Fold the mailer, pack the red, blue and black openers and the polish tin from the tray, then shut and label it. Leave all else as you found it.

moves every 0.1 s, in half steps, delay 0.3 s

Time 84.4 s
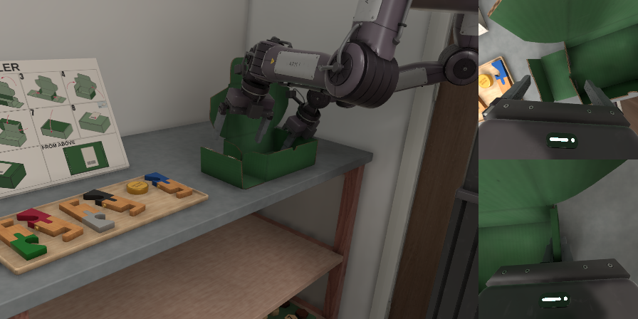C519 R544605579467590530568500574009e644525540 L505582525478595520588510546110e552524431

L498504497503478490500
L499524498495490489500
L501548502488498484500
L506568505486502480500
L510578510484502482500
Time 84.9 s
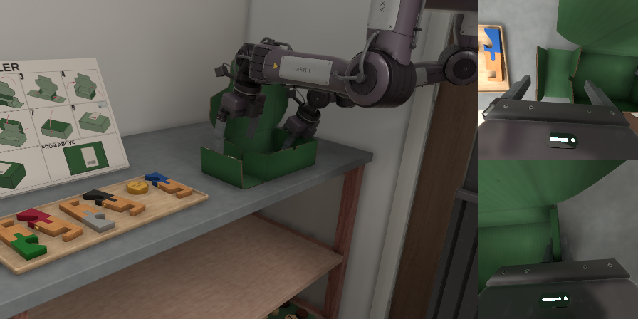C519 R544605579467590530568500574009e644525540 L503584523486597518568496574110e562526438

L510574510487502485500
L510560507490502490500
L509538506
L506520505
L506508505500500500500
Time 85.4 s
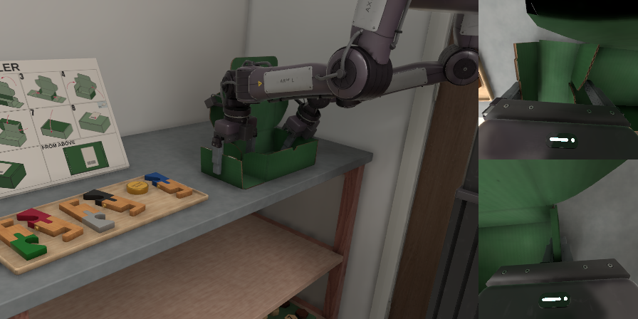C519 R544605579467590530568500574009e644525540 L504603525502600505568495573110e556526451

L510500507
L511492509
L510480507
L511470509
L514464512
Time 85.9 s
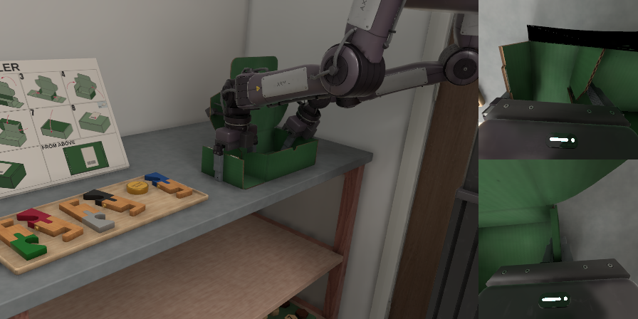C519 R544605579467590530568500574009e644525540 L506606526503600503568496574110e554525454

L516462516506500501500
L519462516508500504500
L522462521509500506500
L523464523510500507500
L521472519509500506500
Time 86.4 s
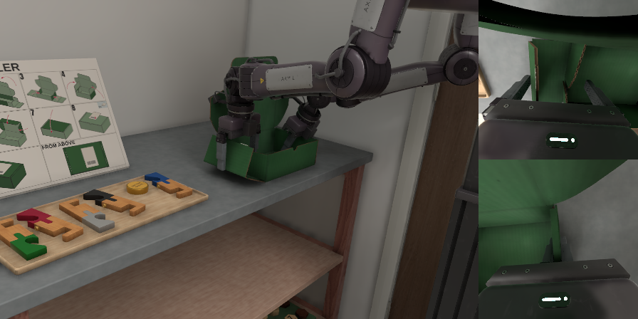C519 R544605579467590530568500574009e644525540 L507598528501600505567496574110e556526453

L515482514507500503500
L500496497
L484508482500500497490
L476530473498500494500
L476546473497502492500
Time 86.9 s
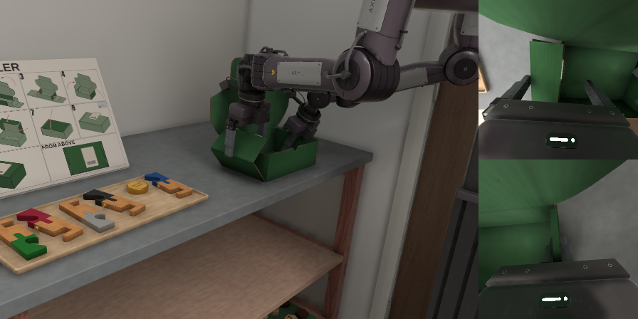C519 R544605579467590530568500574009e644525540 L511591532495599510568496574110e559526449

L483546480497502492500
L491536487497500495500
L495518493
hold
hold
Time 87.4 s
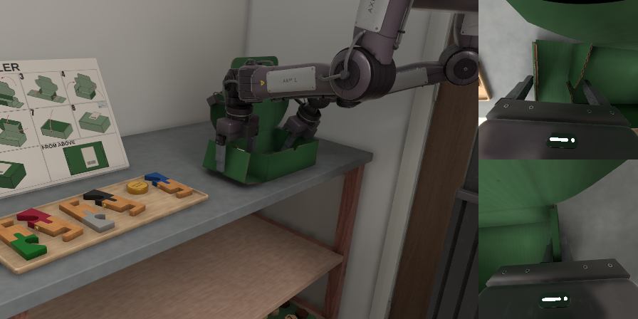C519 R544605578467590530568500574009e644525540 L505601526501600508568493573100e558526451

L502500499
hold
hold
L499500498
hold
hold
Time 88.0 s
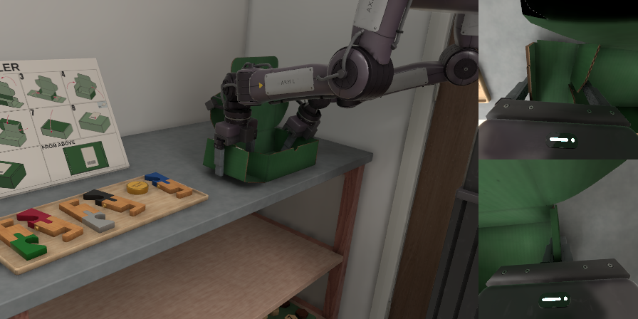C519 R544605578467590530568500574009e645525540 L505602525501600507568494573100e557526452

L500500500
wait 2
L507502500503500500492
L514500502504500502500
L512488504508498504500
L510476507515498507500
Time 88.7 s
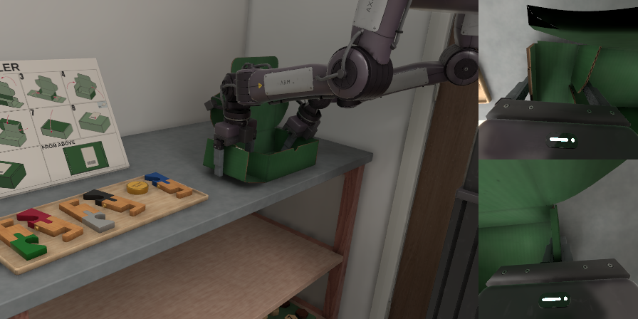C519 R544605578467590530568500574009e645525540 L505603525501600508568494573100e557526452

L513472511521498509500
L515470511527498510500
L515468511531496510500
L514470512533496508500
L515470514532494507500e542496473
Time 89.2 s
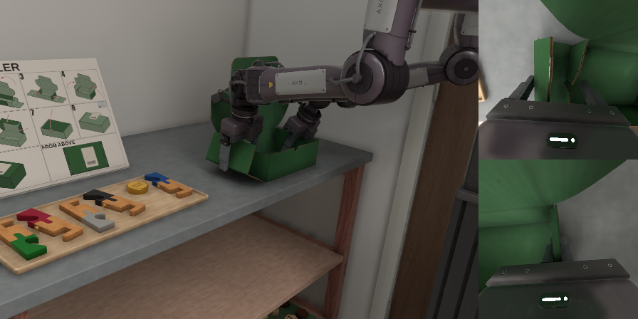C519 R544605578467590530567500574009e645525540 L507598526494598520567489573093e562526446

L515470514532494504500e542494480
L516470516533494498500
L517472517531494495500
L521472519527496493500
L523472523523496491500
